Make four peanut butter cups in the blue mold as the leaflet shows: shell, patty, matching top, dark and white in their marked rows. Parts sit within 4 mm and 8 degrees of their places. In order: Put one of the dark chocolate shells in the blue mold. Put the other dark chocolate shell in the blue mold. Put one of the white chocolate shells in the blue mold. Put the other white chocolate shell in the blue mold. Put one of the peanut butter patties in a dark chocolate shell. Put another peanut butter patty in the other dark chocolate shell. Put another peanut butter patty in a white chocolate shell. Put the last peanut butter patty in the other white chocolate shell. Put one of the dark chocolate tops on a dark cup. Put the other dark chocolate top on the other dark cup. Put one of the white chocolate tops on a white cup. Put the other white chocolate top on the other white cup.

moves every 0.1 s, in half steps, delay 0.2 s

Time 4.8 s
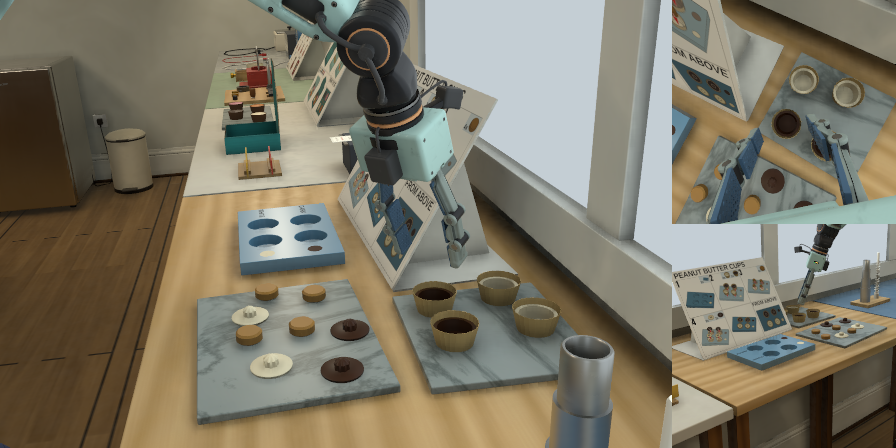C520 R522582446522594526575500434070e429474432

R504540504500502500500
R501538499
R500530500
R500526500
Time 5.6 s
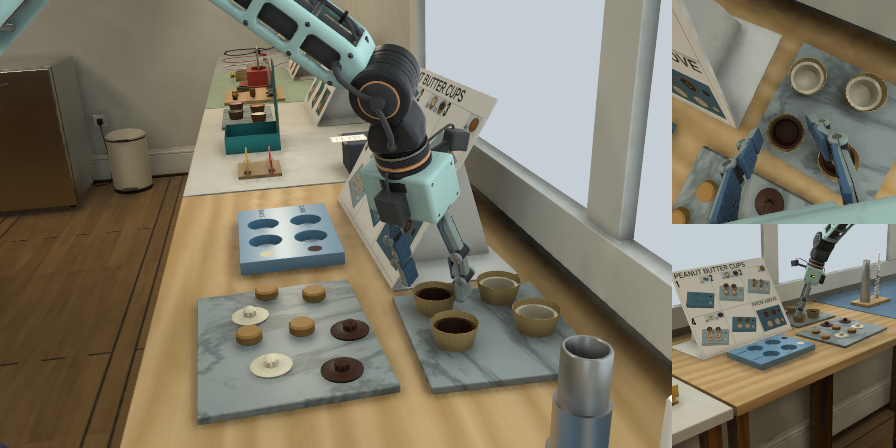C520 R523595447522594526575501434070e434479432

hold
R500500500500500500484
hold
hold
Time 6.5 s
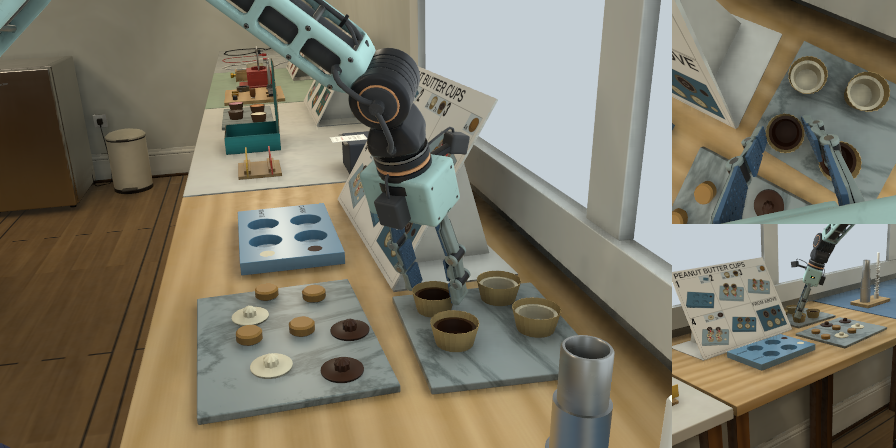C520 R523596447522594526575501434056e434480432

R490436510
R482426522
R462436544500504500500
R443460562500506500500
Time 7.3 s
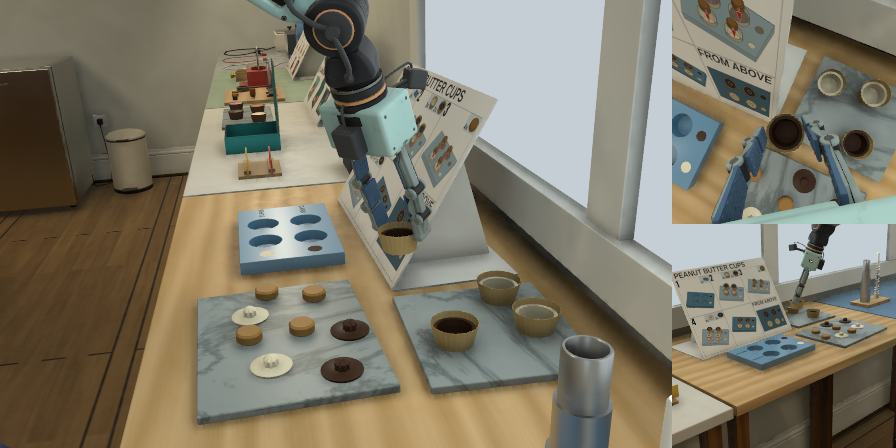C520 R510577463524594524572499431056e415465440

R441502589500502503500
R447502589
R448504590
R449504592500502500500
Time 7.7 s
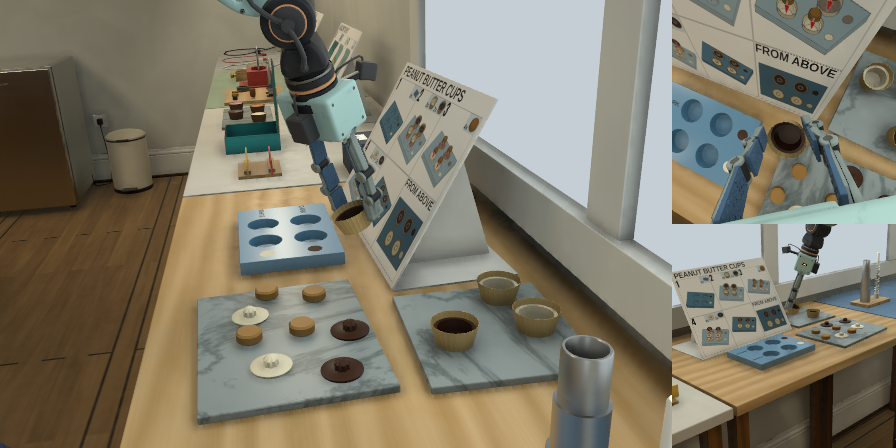C520 R497577482524594524571500429055e407462446

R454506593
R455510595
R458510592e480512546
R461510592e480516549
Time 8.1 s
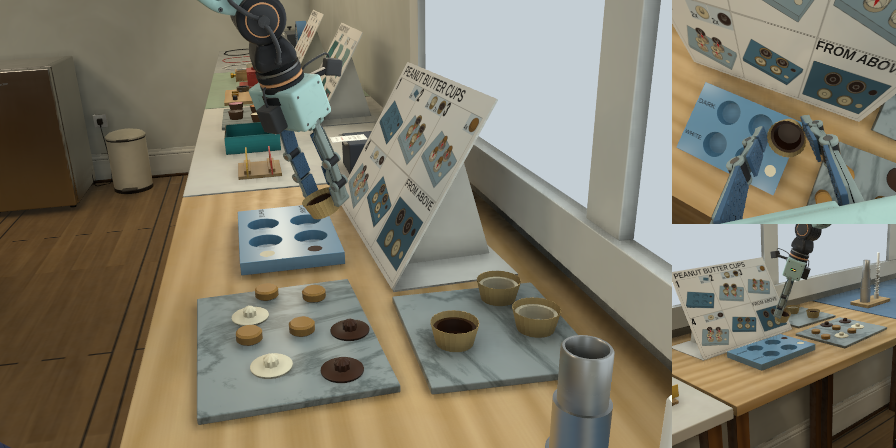C520 R486578503525594523570499428055e402463455

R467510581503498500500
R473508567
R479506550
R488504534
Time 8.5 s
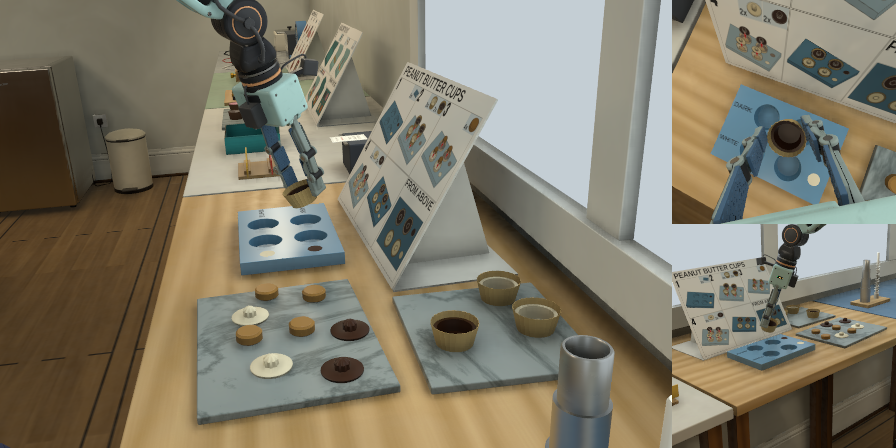C520 R478581522524594524570500429055e399466464

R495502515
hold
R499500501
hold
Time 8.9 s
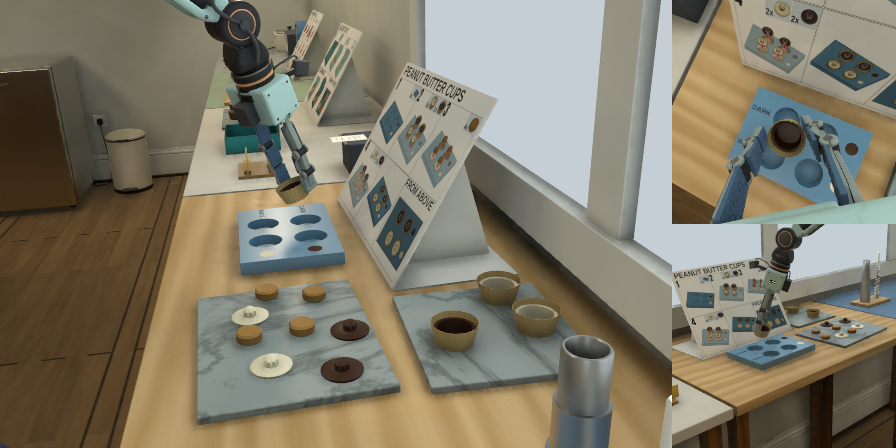C520 R476581528524594524570500429055e398468466

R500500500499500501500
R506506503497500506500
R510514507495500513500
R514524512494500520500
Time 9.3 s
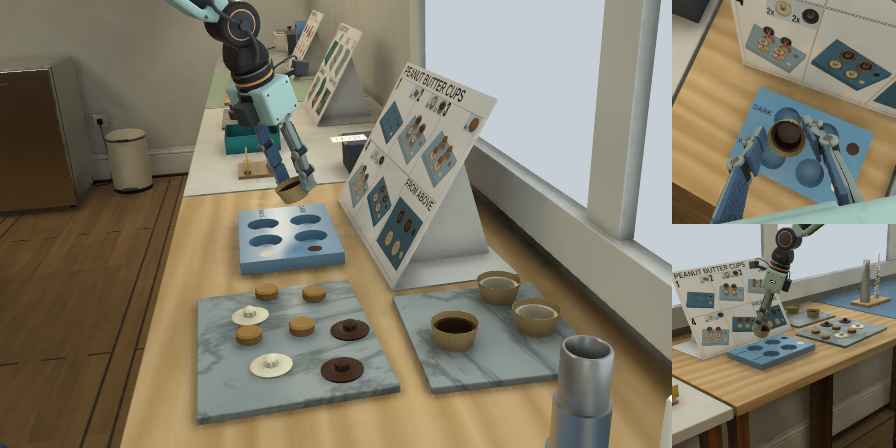C520 R476581528524594524570500429055e399468467

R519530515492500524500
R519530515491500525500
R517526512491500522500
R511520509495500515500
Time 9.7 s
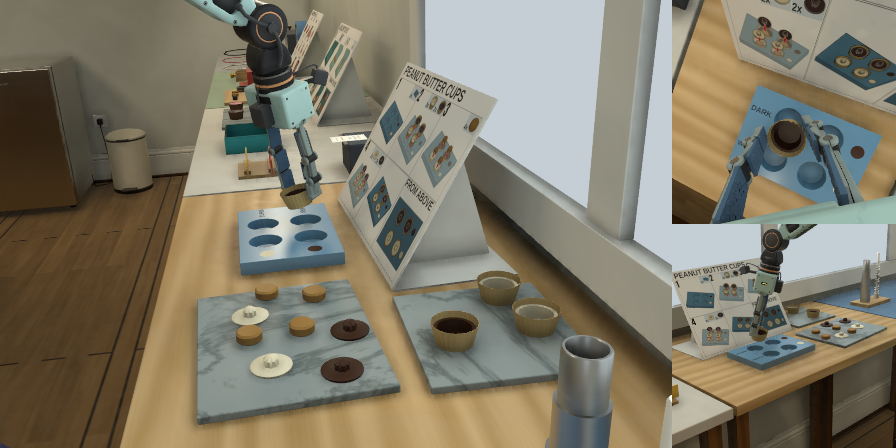C520 R479587531508598519570508429055e410479473

R507512507498500510500
R504506504500500506500
hold
hold
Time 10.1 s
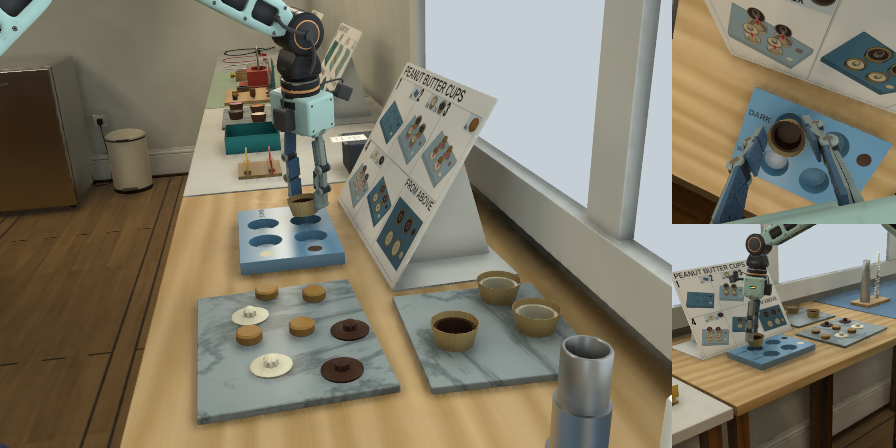C520 R481591533497599515569513428055e416486476

hold
R500510500
R499518501
R499520501
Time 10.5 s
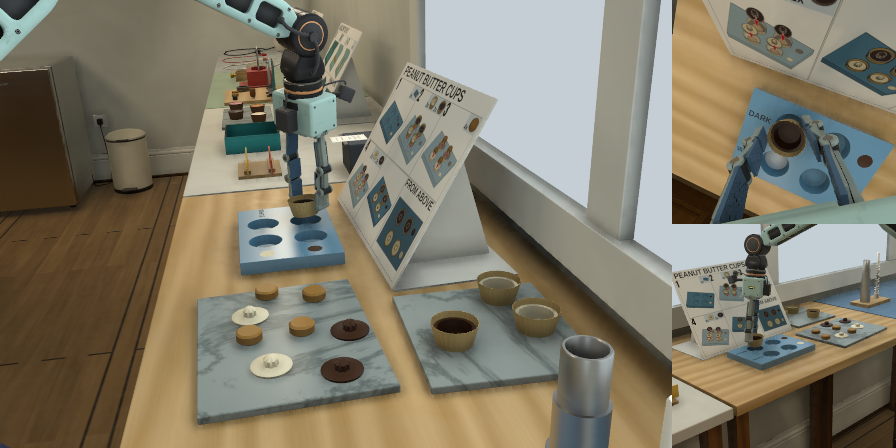C520 R481591533497599515569513428055e416486476

R500516500
R500512500
R500510500
hold
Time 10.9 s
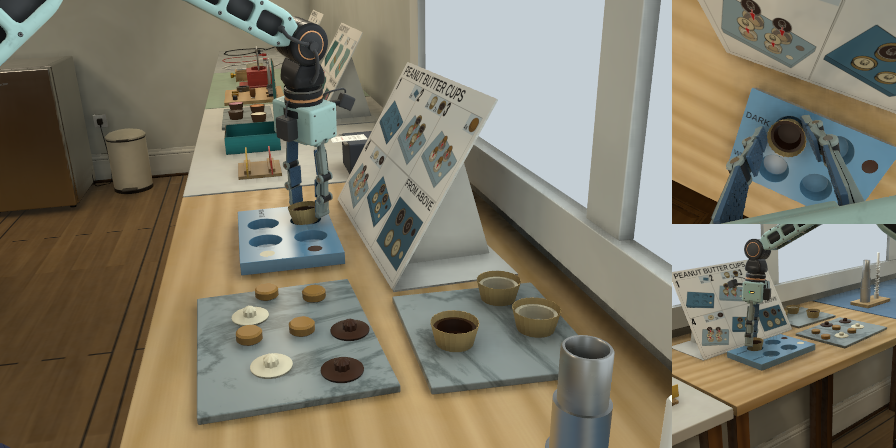C520 R481595533497599515568513428055e417488477

hold
hold
R500500500500500500514
hold
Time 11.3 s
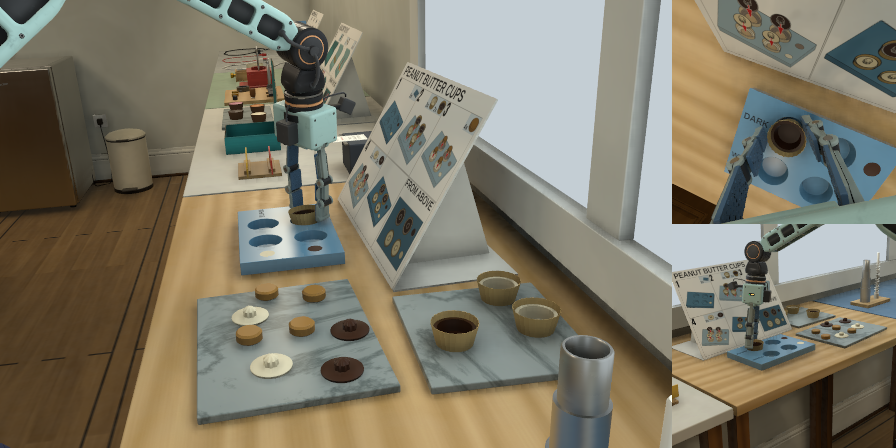C520 R481596533497599515568513428055e417488477

hold
hold
R500490500
R500470500
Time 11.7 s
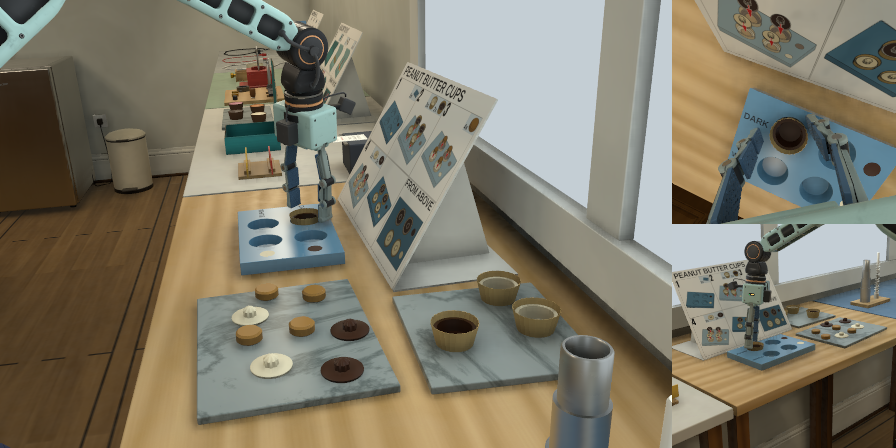C520 R481596533497599515568513428069e417488477

R506450486499502499500
R514438462500506497500
R524446436502508496500
R536462413503512494500
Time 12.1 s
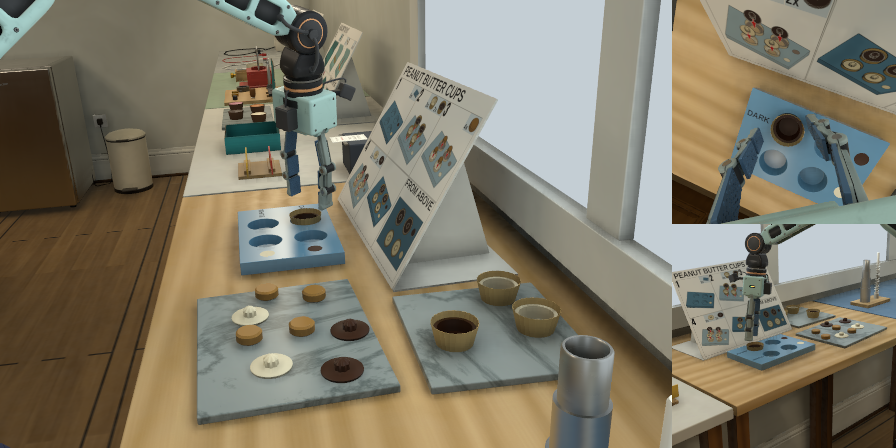C520 R483587530498599515567512427069e415483473

R542482402502514493500
R542492402500516494500e497474465
R542494402500516494500e498478469
R544494401500516492500
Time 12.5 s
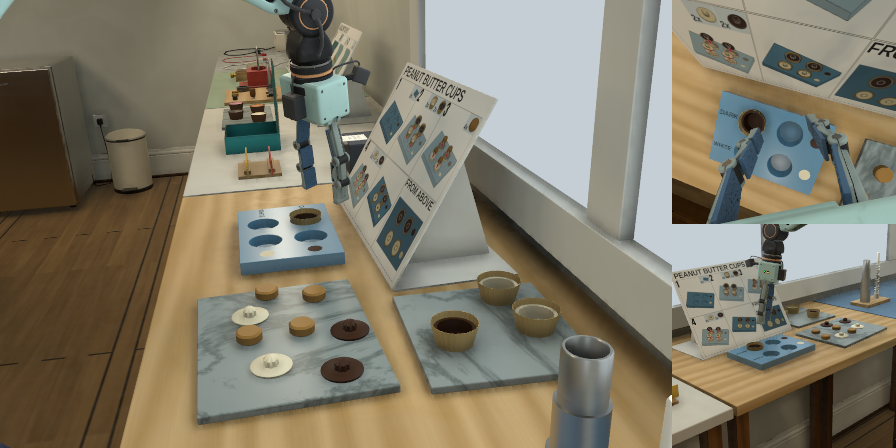C520 R491581509505598517560510421069e414475464

R542496399500514492500
R542498399500516492500
R544500398500516492500
R542500402499516493500
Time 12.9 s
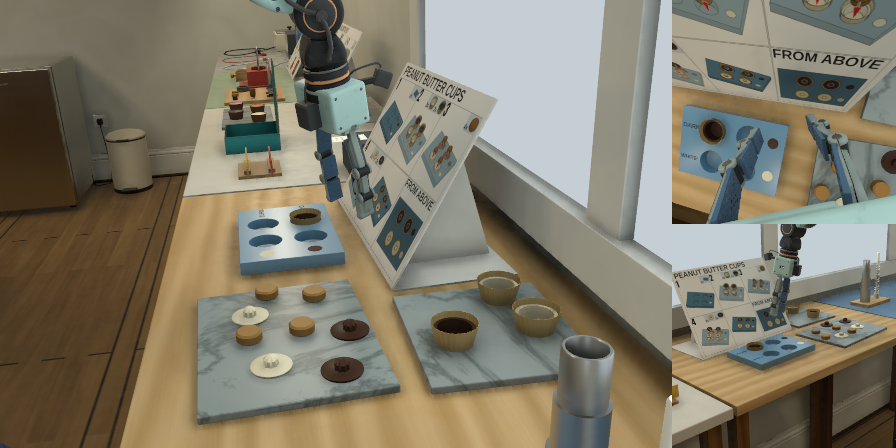C520 R501580486513598516550507414069e415470455

R542502402499516493500
R542504402499516493500
R544504401500516492500
R542506399499516490500
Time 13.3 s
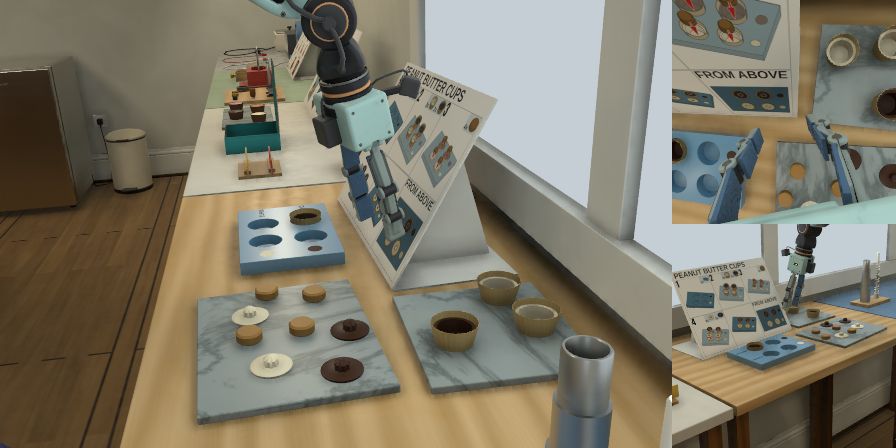C520 R510580465521597514540505408069e418469448

R542506399497516491500
R542508399497516491500e523512478
R541508409499514493500
R536506419499512493500
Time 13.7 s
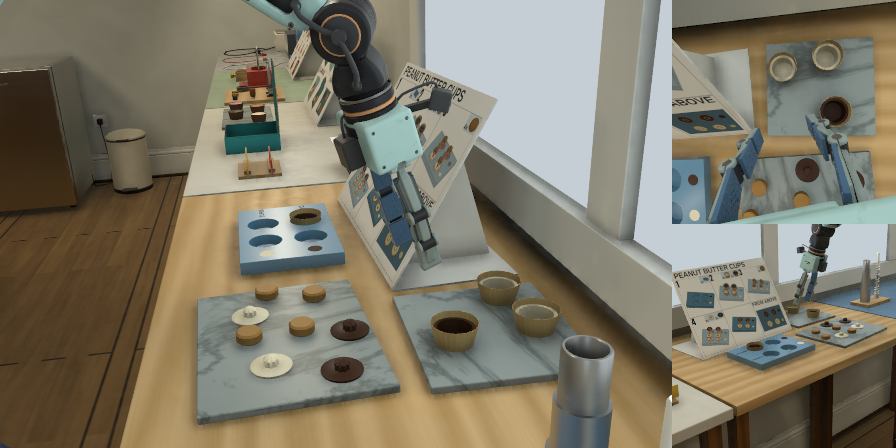C520 R519582442528595510529502404069e422471442

R529504434497510494500
R520504454499508496500
R511502476
R505502490499502499500
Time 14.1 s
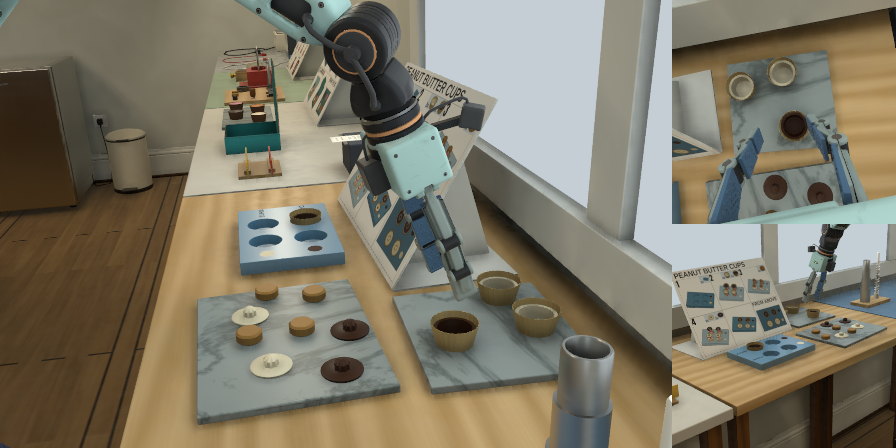C520 R525583428532594508522500402069e427473437

hold
hold
hold
R500514500
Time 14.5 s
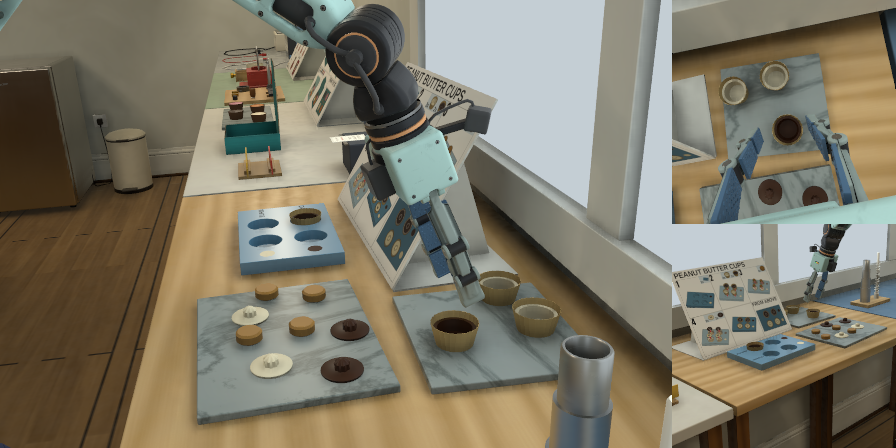C520 R526583426533594507521500402069e427473437

R501530499501502499500
R501538499
R501536499
R499534501
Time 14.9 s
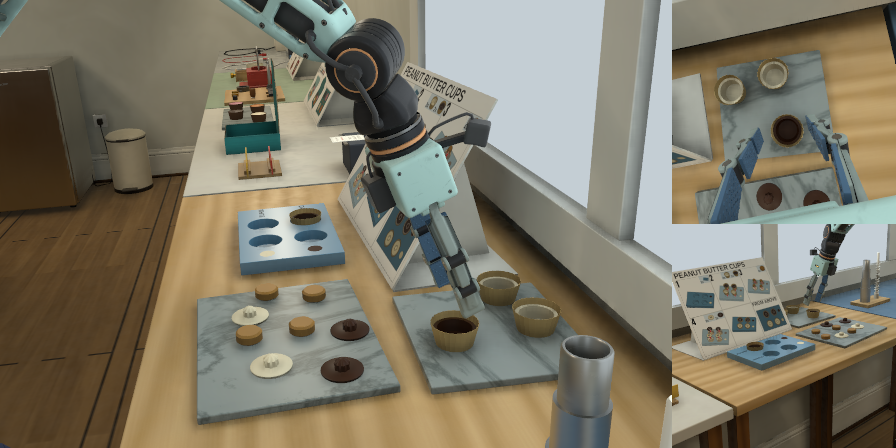C520 R526589426534594507520500402069e429475436

R500526500
R500518500
R500514500
hold
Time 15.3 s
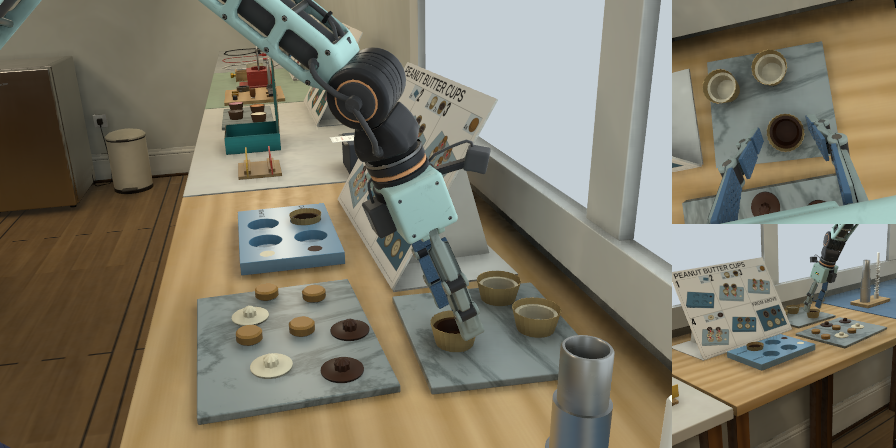C520 R526595426534594507520500402069e431477436

hold
hold
R500500500500500500485
hold
hold
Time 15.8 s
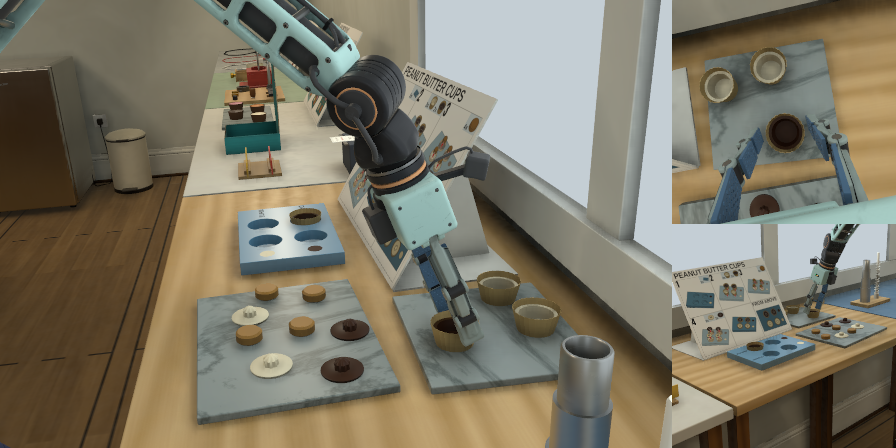C520 R526596426534594507520500402069e432477436

hold
hold
hold
R500500500500500500497
hold
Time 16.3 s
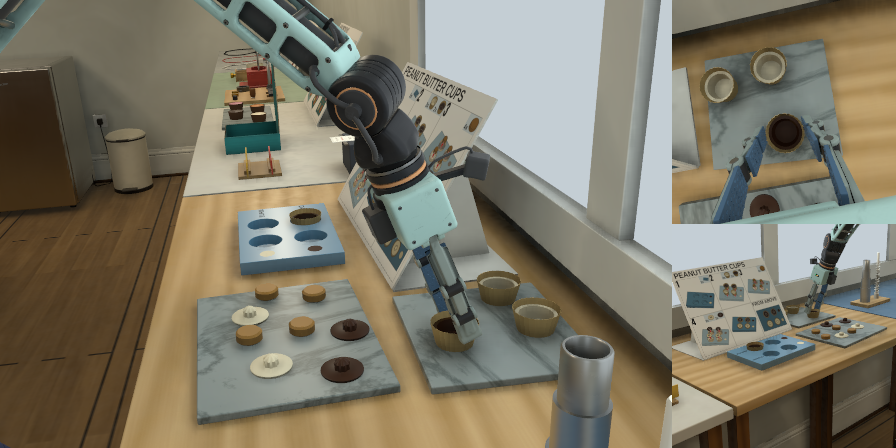C520 R526596426534594507520500402056e432477436

hold
R500482500
R499462501
R490442518499496499500
R481436538500492500500
R467450561500488500500
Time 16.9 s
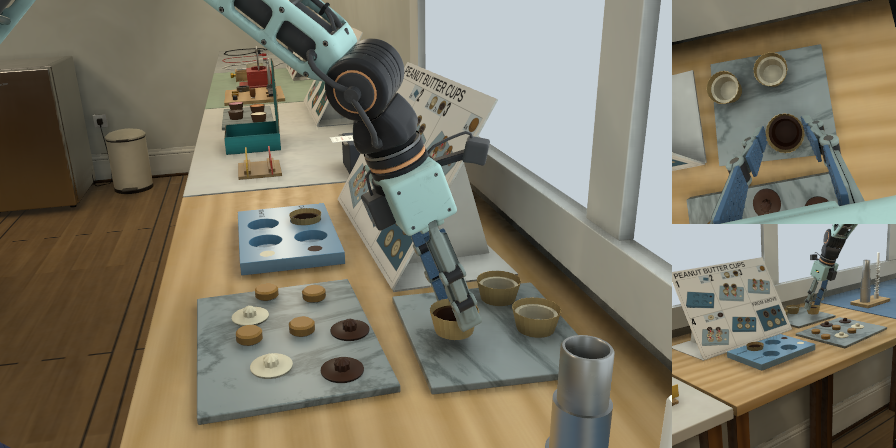C520 R525588428534594507521500402056e428474436

R457472579499484501500
R451486591499482501500
R451492591500482500500e462482527
R451496593501480501500
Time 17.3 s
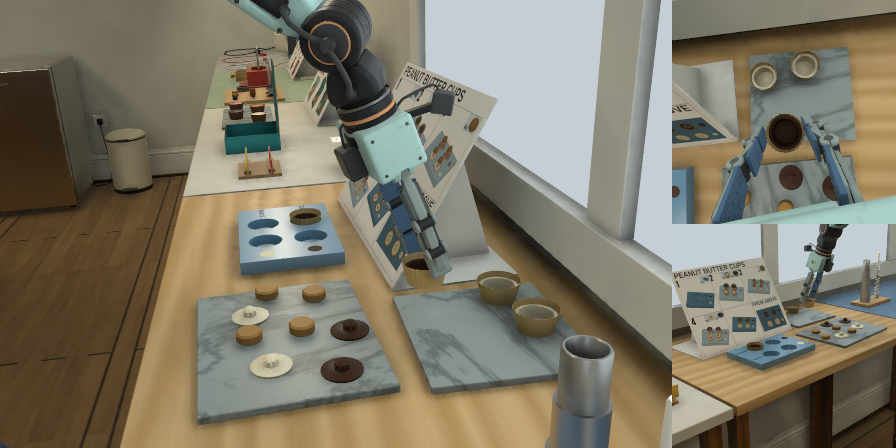C520 R517580444533594510532499405056e418467441

R451498593501480501500
R449500592500482500500
R451500591500482500500
R454504591501480501500
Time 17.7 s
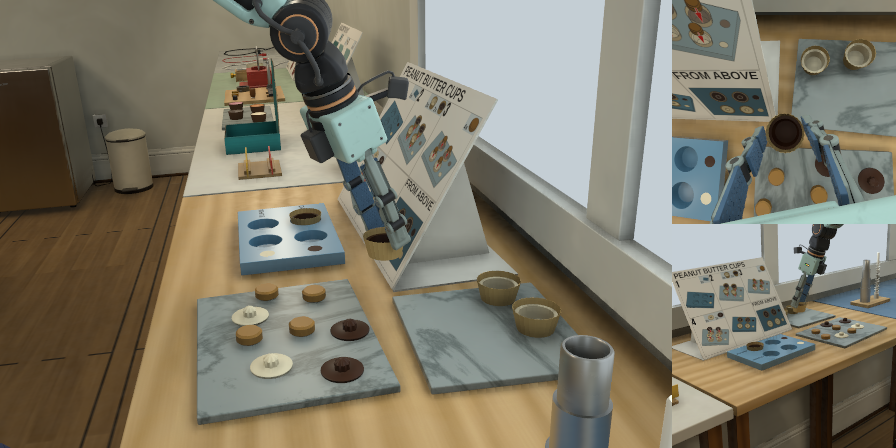C520 R506579464531594515545499411056e410464446

R454506591501480501500
R451506591500482500500
R451506591500482500500
R451508591501482501500
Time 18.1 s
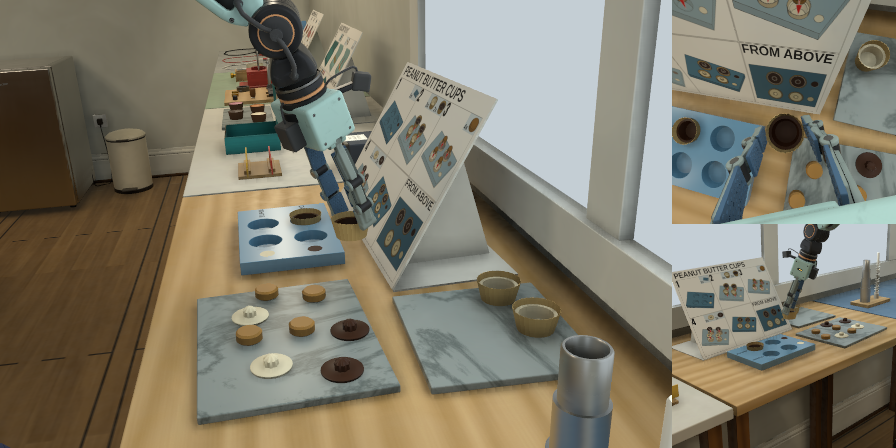C520 R495580485529594519557499418056e406463450

R454510588501482501500
R458510578500482500500
R466508563500486500500
R475504546501490501500e491506522
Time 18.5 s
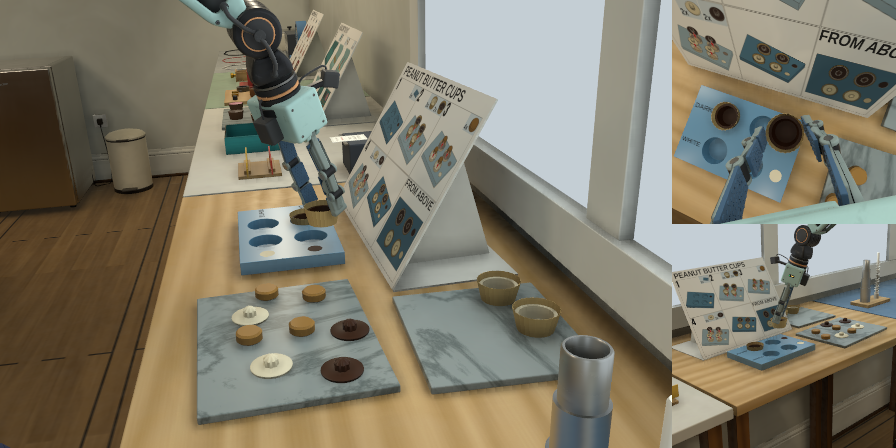C520 R485583504525594523568500427056e403464455

R484502532501494501500e494504517
R492502515e497502506
hold
R500500500
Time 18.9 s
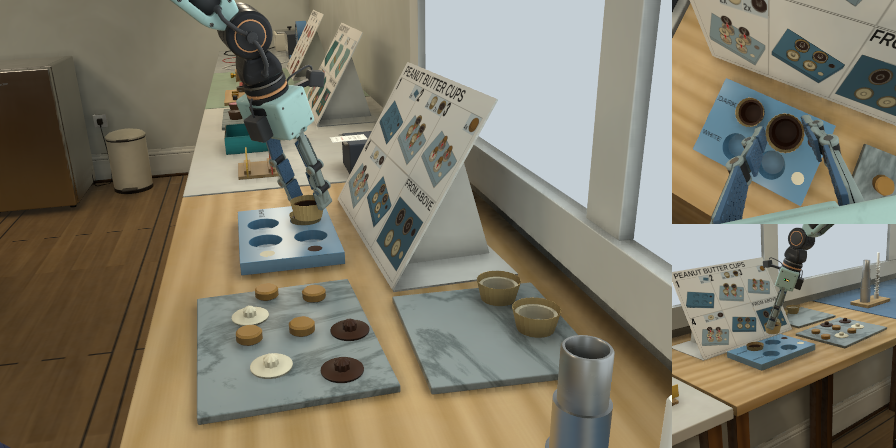C520 R481583511524594525572500430056e402465459

hold
R500502500
R501514499
R501526499499500499500
R501530499
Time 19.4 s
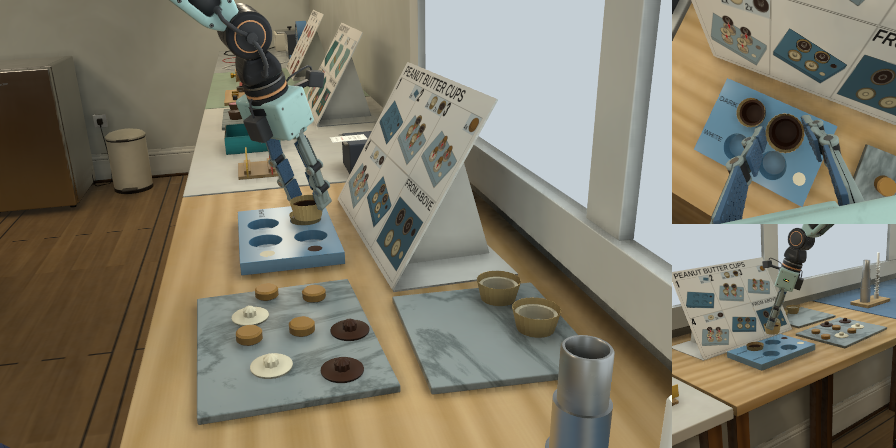C520 R482584511524594525572500430056e402466459

R500530500
R500528500
R500524500
R500520500
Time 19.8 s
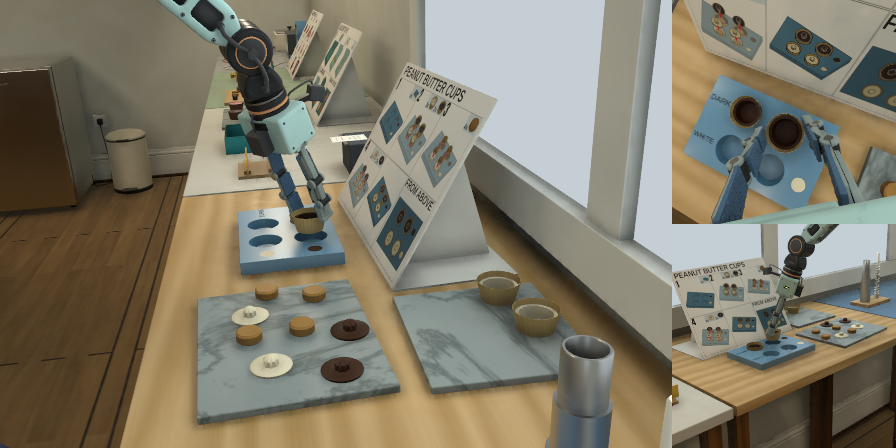C520 R482591511524594524572499430056e405468461

R501516501
R500514500
R500510500
hold
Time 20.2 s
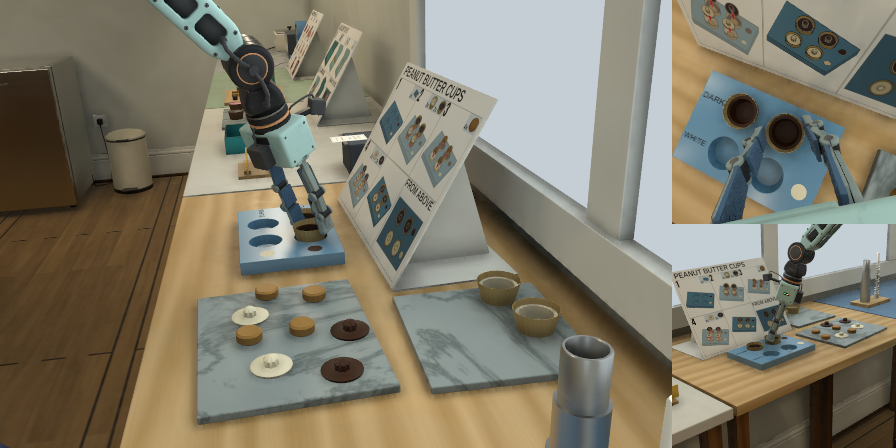C520 R482595511524594524572499430056e407469462

hold
hold
R500500500500500500513
hold
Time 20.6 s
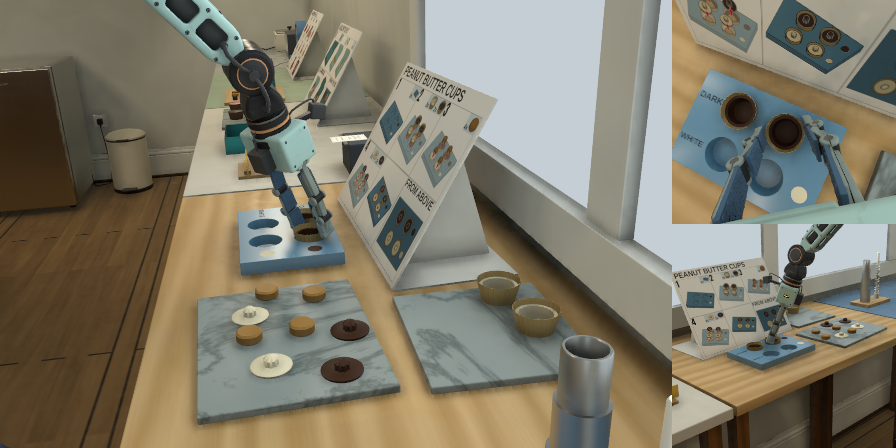C520 R482596511524594524572499430056e407470462

hold
hold
R500490500
R500472500
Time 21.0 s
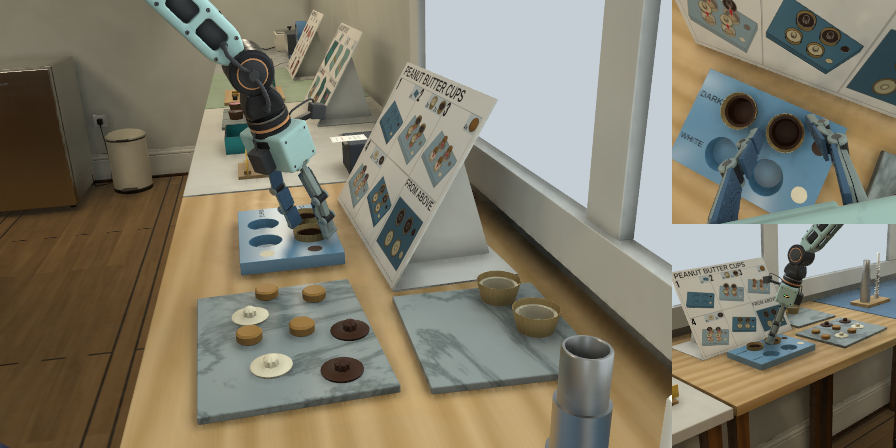C520 R482596511524594524572499430069e407470462

R506454489501498501500
R515444466501496501500
R530450441500496500500
R538466423500494500500
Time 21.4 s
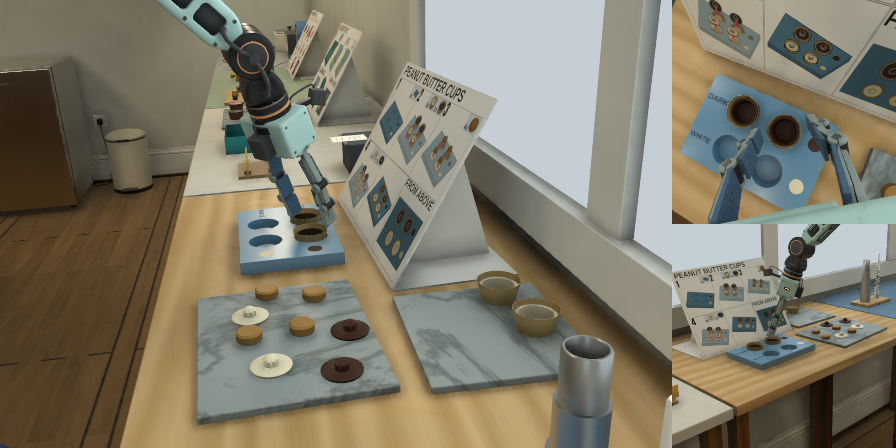C520 R483587508524594525573500431069e405466457

R543482415500494500500
R549488409500494500500
R549490412500492500500
R552492412500492500500
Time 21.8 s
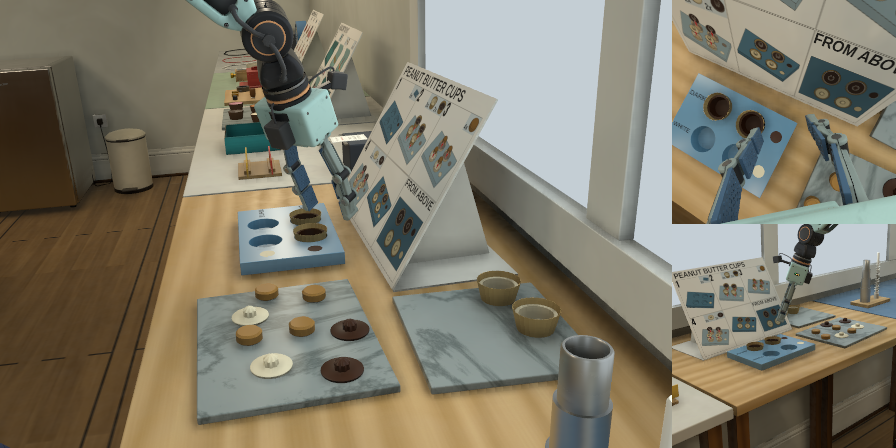C520 R493581490523594526576500434069e409464447

R553494414500494500500
R559494417500494500500
R566494418499494499500
R569496424499492499500
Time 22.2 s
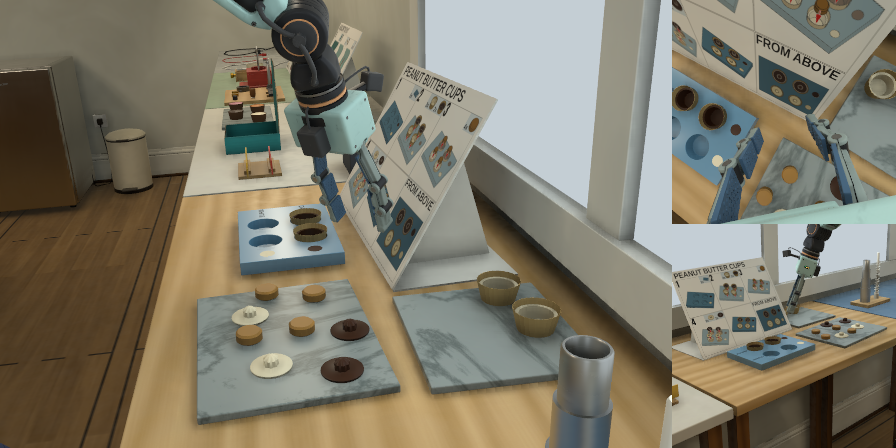C520 R505580471521594528579501439069e416466438

R574500433500492500500
R581502440500494500500
R589506452499496499500
R594508469500496497500
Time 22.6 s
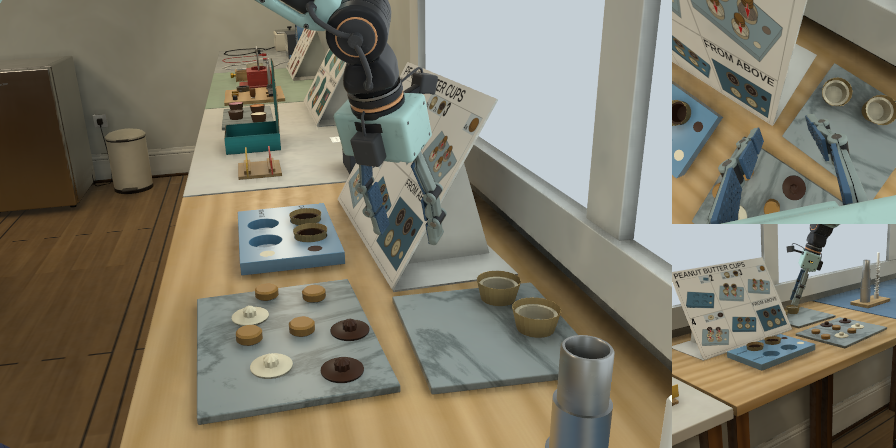C520 R521579455519594529583501444069e428474432

R591512486
R578512501501498499500
R562510507
R544508508500500497500
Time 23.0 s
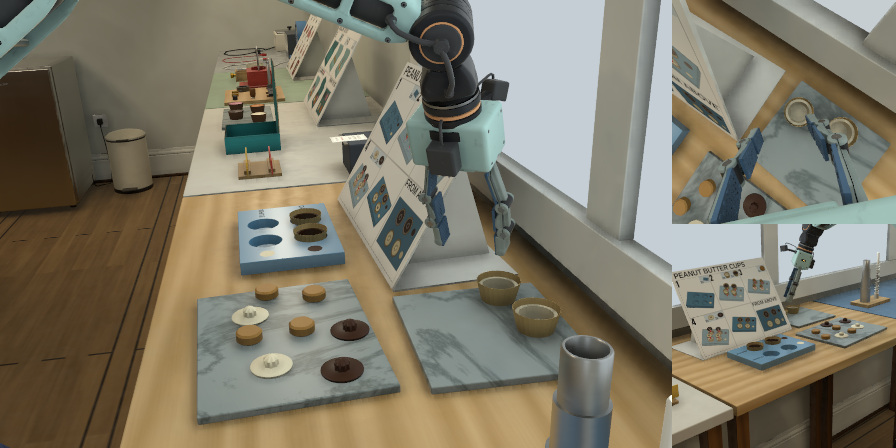C520 R540582451518594530584501446069e442489430

R525504506
hold
hold
hold
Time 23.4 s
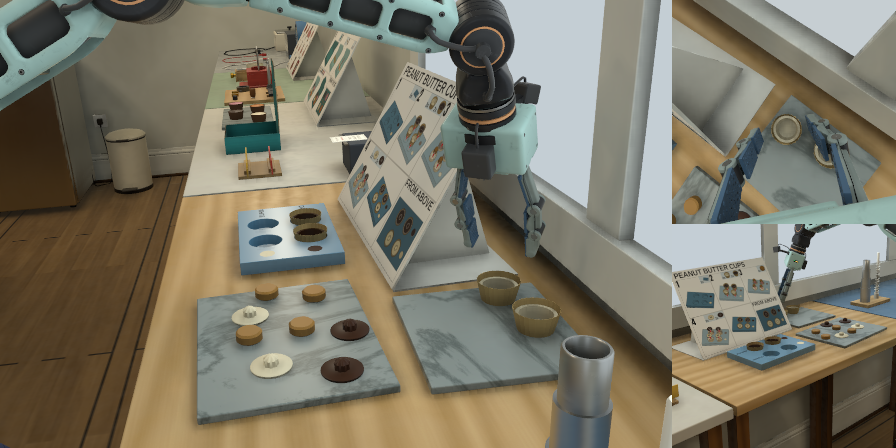C520 R546583452519594530584501446069e447497431

hold
R500516503
R500530503
R500538503e504510507
